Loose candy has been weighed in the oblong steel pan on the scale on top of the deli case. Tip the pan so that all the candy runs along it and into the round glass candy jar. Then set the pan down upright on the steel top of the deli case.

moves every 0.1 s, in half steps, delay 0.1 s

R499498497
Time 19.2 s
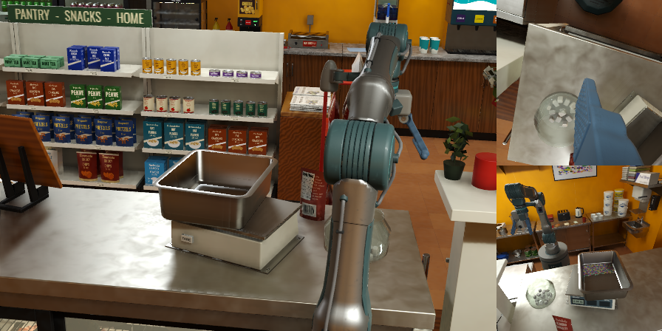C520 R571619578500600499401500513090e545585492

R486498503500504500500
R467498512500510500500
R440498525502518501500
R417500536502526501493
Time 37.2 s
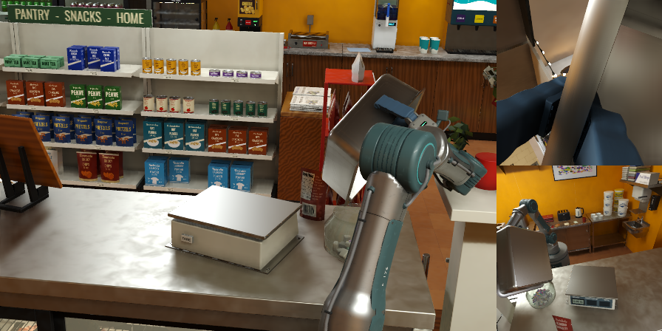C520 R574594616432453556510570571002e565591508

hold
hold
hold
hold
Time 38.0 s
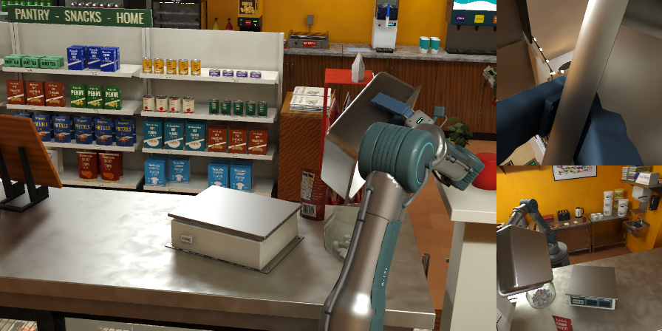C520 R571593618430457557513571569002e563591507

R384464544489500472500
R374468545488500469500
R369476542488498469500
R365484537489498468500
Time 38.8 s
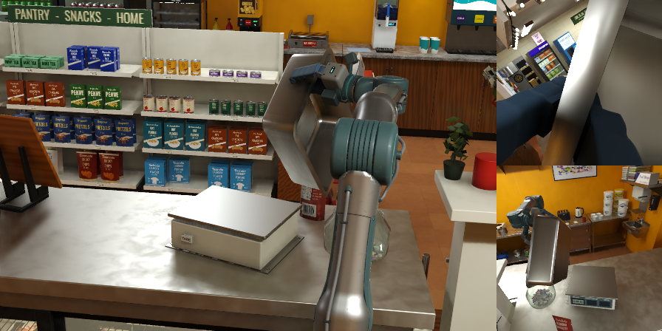C520 R520587636419508558544574551002e548588506

R363516501490480466500
R363522494493478465500
R366526486493474465500
R370530479496472465500
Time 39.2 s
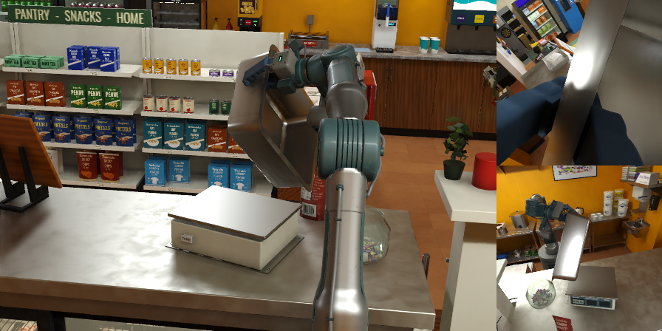C520 R495591637417531547553569549002e543590513

R375536471497470463500
R378540465500468462500
R382544459502466462500
R390550454504464463500
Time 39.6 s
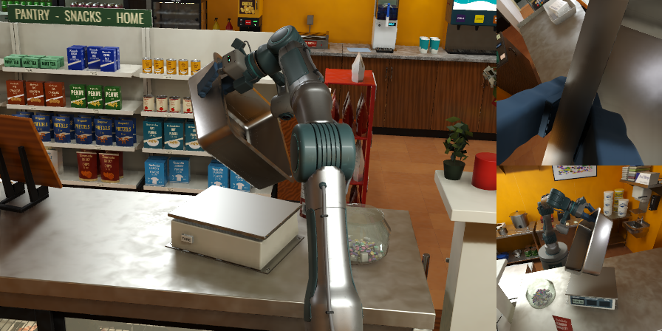C520 R469600632421555527559558556002e534597526

R395556450510466464500
R403560448516466465500
R416560446521466466500
R430560450525468463500
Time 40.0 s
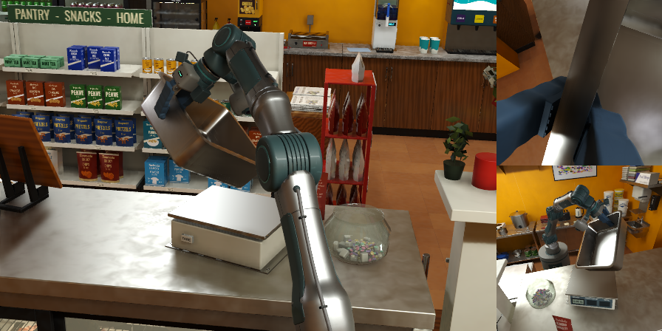C520 R445613624433573511556541572002e520604535

R443562456526468465500
R451560461525466466500
R460560466525464466500
R466558472525464466500
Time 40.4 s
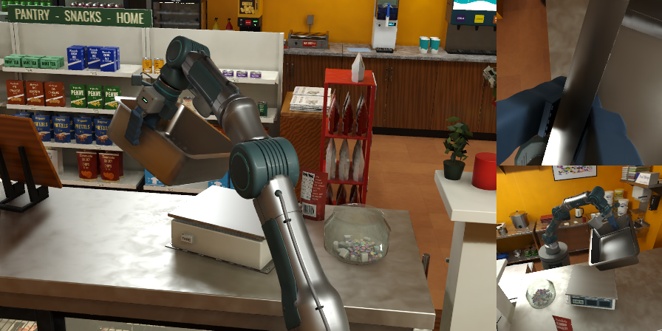C520 R430628614451587508541515590002e506608533

R469556474525464466500
R471558478524464468500
R473560483523462470500
R474564489522460471500
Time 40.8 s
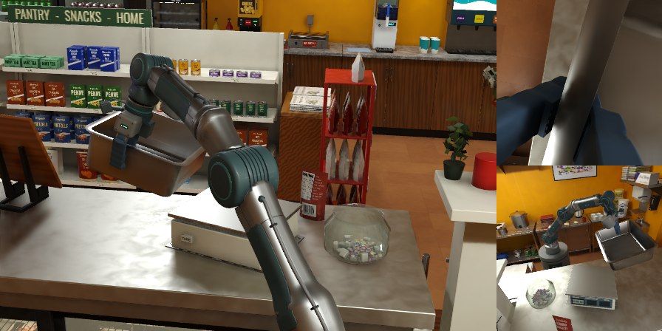C520 R424640611467594509519498598003e499611533

R470572496520458475500
R466582498518458478500
R461596499512464484500
R455606501509472489500
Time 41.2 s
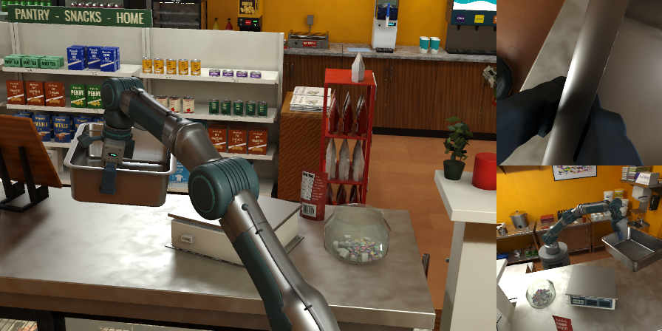C520 R417656609481598509487488598003e491618534

R457614502504486493500
R463616499503496495500
R478604498505502496500
R491584499507502497500
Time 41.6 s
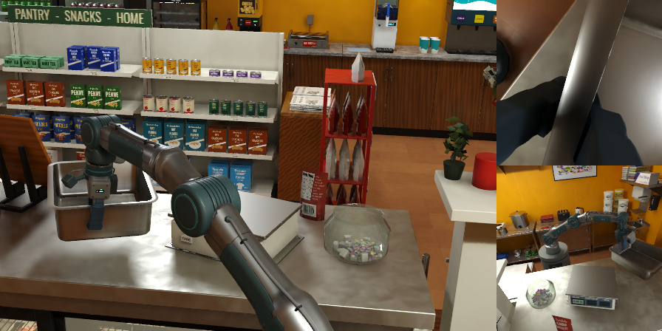C520 R408681610487599504472493596002e482629538

R500554500
R501534498
R501520498
R501514498
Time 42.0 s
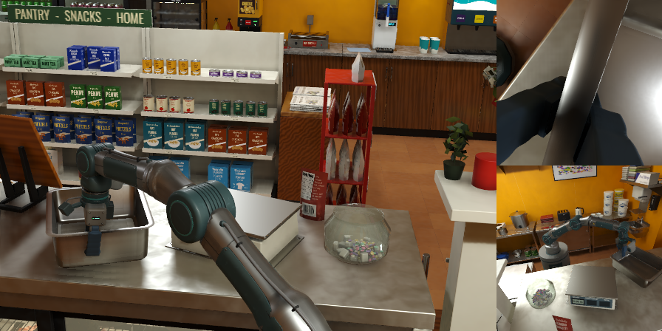C520 R407698610489599503473494596002e481631539

R503506499
R503496499
hold
hold
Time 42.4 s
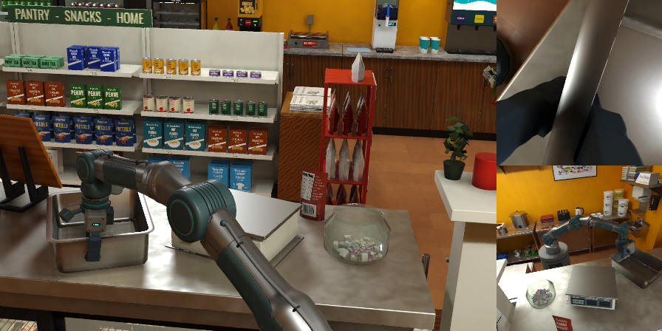C520 R407700609489599504473494596003e481631539

R502500501502500501540
R502500501502500501540
R501502498503500502540
R502500497502500501540
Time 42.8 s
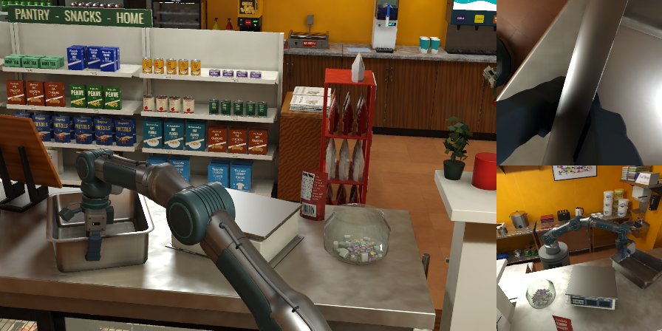C520 R407699610489599503473494596003e480633540

R503498495502500501527
hold
R503490499
R500474504
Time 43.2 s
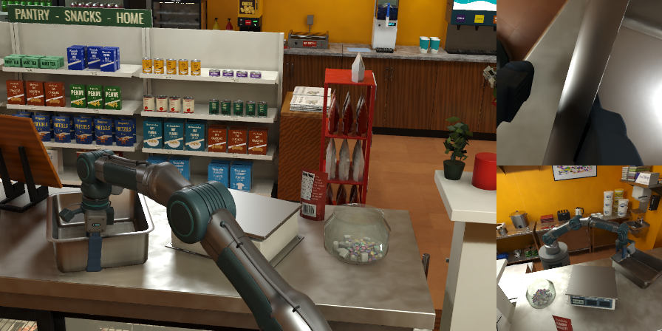C520 R406700610489599504473493596048e481632539

R500456507502500501500
R501444505
R504436500503500502500
R507430497504500505500
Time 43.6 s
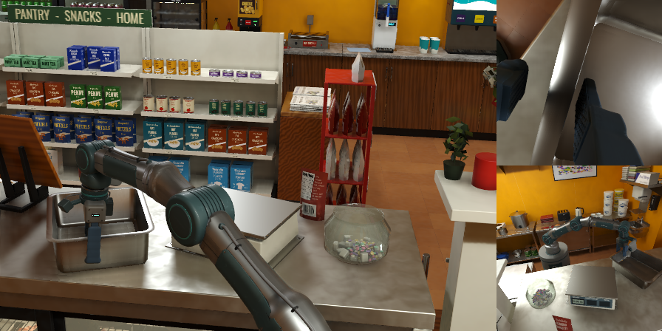C520 R406691612488599505473492596048e480634540

R507422493506500506500
R511416490507500507500
R511418486507500507500
R515418483506502506500
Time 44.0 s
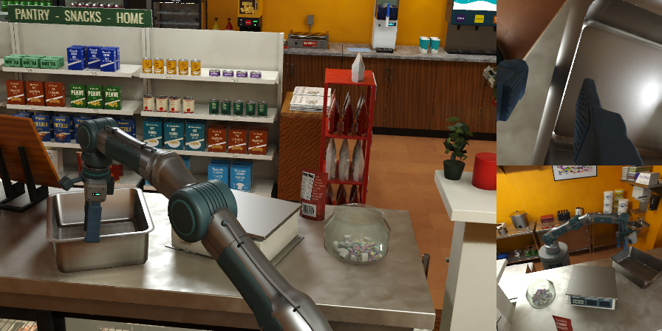C520 R406678612485599508473488596048e482630539

R516430482
R515448483502500501500
R511470486
R509486489
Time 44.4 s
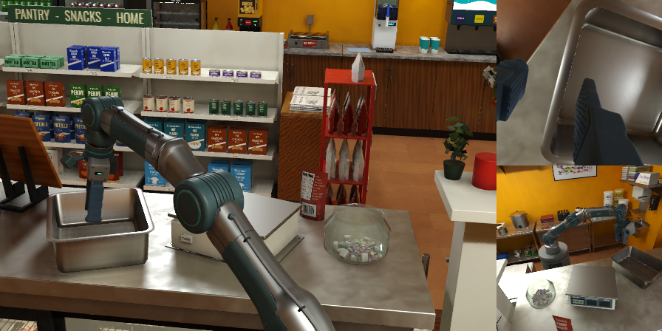C520 R409664609482598511474484595048e484624536

hold
hold
hold
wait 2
R508498495
